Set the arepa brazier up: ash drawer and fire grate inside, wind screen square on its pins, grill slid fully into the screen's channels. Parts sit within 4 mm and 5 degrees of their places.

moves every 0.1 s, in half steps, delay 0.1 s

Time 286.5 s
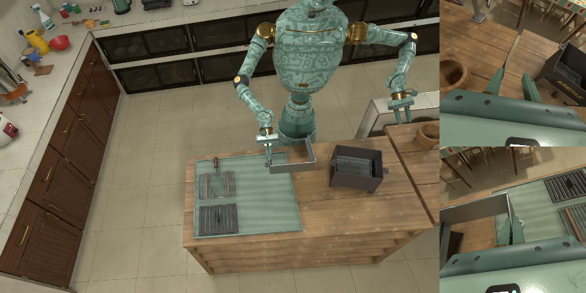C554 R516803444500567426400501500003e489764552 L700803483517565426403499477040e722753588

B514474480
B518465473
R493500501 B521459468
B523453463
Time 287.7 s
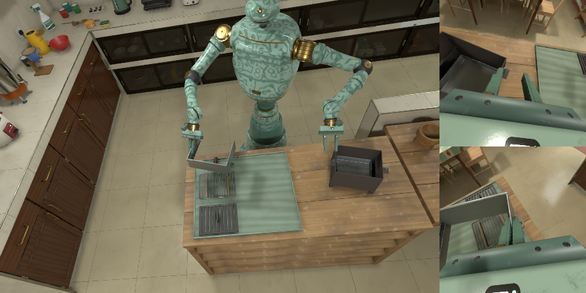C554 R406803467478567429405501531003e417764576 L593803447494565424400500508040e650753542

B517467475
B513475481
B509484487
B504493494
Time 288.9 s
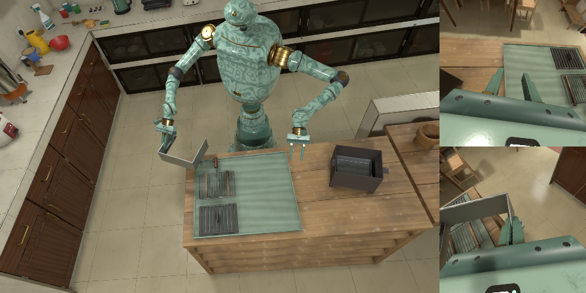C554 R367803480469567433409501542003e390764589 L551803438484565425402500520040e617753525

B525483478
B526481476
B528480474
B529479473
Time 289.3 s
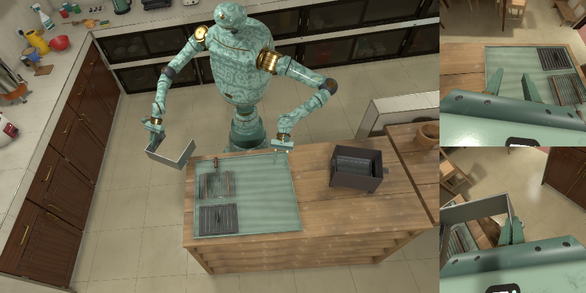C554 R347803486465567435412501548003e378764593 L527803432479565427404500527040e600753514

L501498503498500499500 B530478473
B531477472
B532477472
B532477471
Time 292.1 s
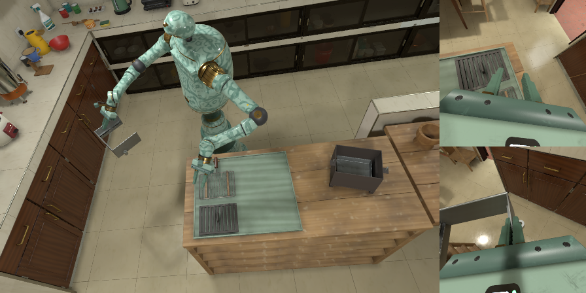C554 R264803527447567448431501572003e323764621 L425811413469570436410499543040e508753475

L548562435518468496500
L549562433516468495500e456502467
L549560433516468495500e455528478
L545556437514468494500
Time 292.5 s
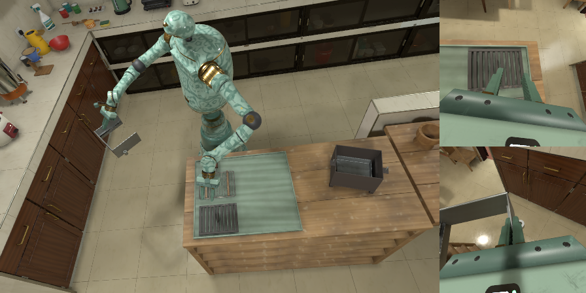C554 R264803527447567448431501572003e323764621 L435825398486578440402498520040e500751468

L539552446514472494500
L529540461511480496500
L519526476508488497500
L510512489504494497500
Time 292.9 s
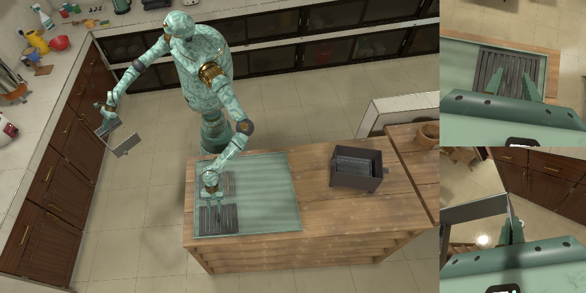C554 R264803527447567448431501572003e323764621 L443835388499584446400500501040e491761466

hold
hold
L499498502
L498502504
L496520512499498502500
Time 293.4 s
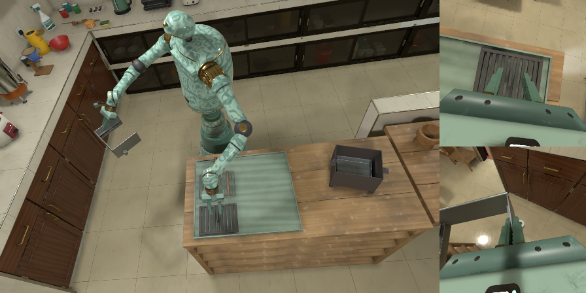C554 R264803527447567448431501572003e323764621 L444836387501585447400501499040e488763466

L496540521499496502500
L497556514499496502500
L496564503499496502500
L499560488
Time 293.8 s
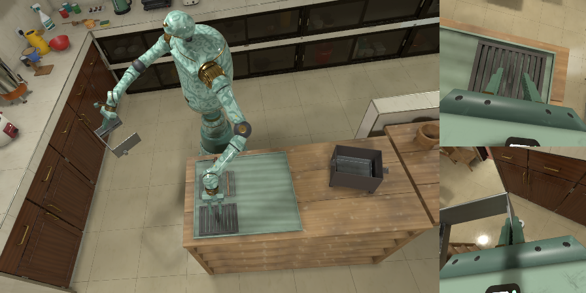C554 R264803527447567448431501572003e323764621 L443844389501585447400500497040e487768468

L500552482
L502536483
L502524487
L502512492
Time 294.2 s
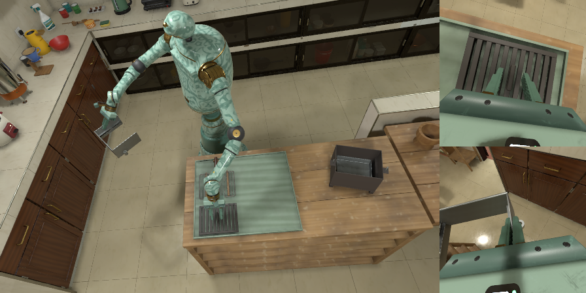C554 R264803527447567448431501572003e323764621 L443856386501585447400499496040e477776469

hold
hold
L502498501500500500460
L502498501
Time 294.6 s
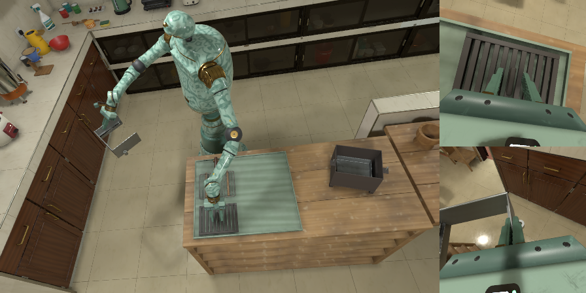C554 R264803527447567448431501572003e323764621 L443857385501585447400499496040e475776469

hold
hold
hold
hold
L497482501
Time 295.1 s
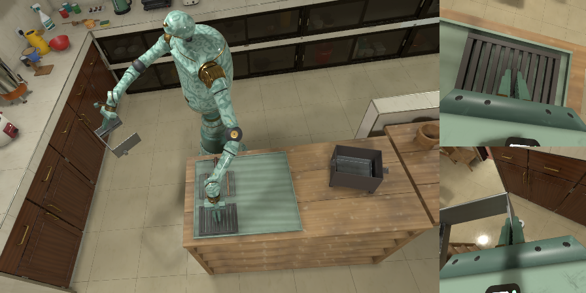C554 R264803527447567448431501572003e323764621 L443857385502585447400500496010e475776469

L496464503
L496434503500504500500
L494410513498510499500
L487398525497518501500
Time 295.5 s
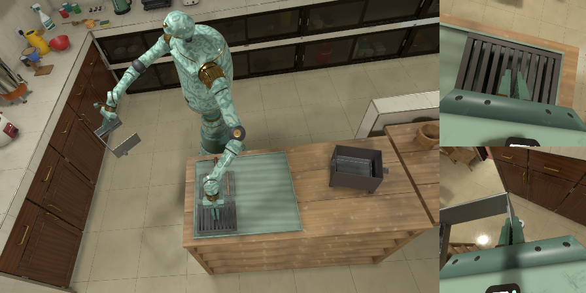C554 R264803527447567449431501572003e323764621 L442850386501585448400500498010e480773468

L483398534497524501500e564424488
L487400540498528499500e559406485
L495402540498528499500e539356466
L494418535498524499500e488302445
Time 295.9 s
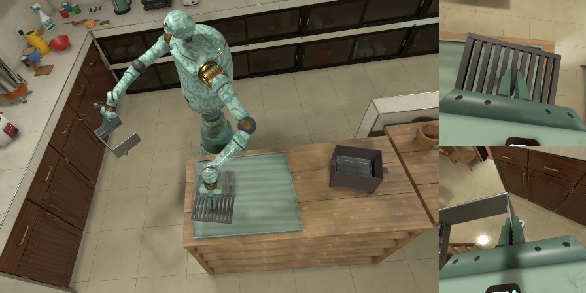C554 R264803527447567448431501572003e323764621 L440828394490585447402500518010e496748464

L487442531500520500500e434302444
L496450525501516498500e429354467
L498454526504516497500e452400489
L495434522500518500500e473412504
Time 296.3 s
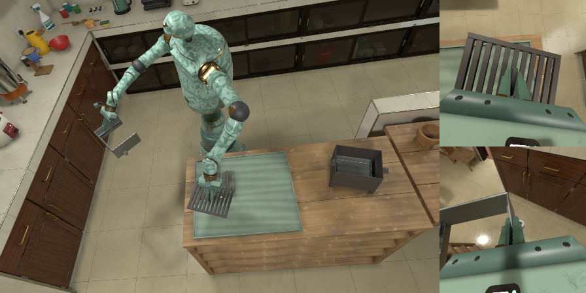C554 R264803527447567449431501572003e323764621 L437819399484585450405500530010e487721457

L491414527498526499500e479404516
L483402525498528499500e473400522
L479412519498524499500e460410522
L478428509497520501500e457430519
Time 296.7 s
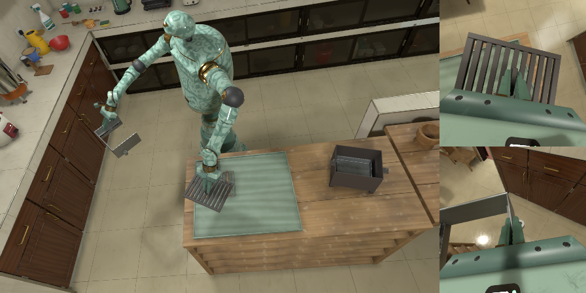C554 R264803527447567448431501572003e323764621 L434804405475585454412499547010e482702460

L483448503498514499500e469456513
L490466502498508499500e480476508
Le489488504
hold
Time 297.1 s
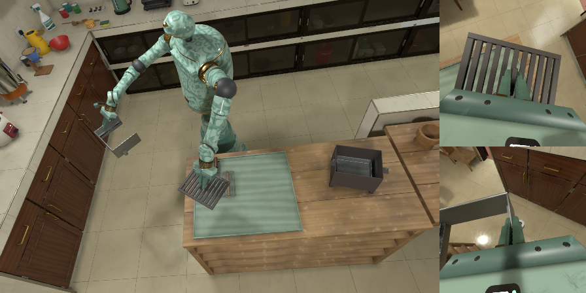C554 R264803527447567448431501572003e323764621 L431796405471585456417500555010e475691463

L501490503
hold
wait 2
L502490505
hold
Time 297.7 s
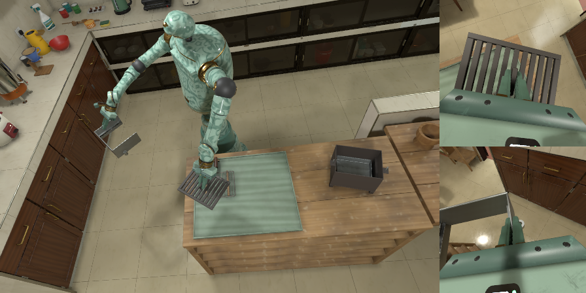C554 R264803527447567448431501572003e324764621 L431795405471585456417500555010e475690463

hold
hold
B499501501
B497502502
B494505504
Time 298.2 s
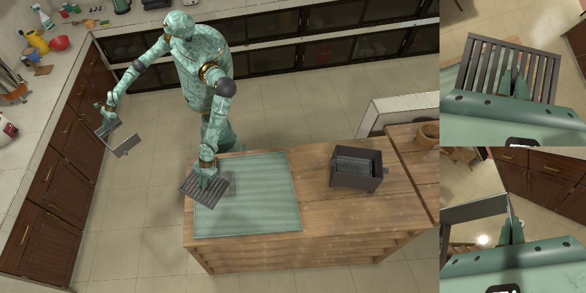C554 R264803527447567448431501572003e324764621 L431795405471585456417500555010e475690463

B490508507
B487510510
B484512513
B481515515
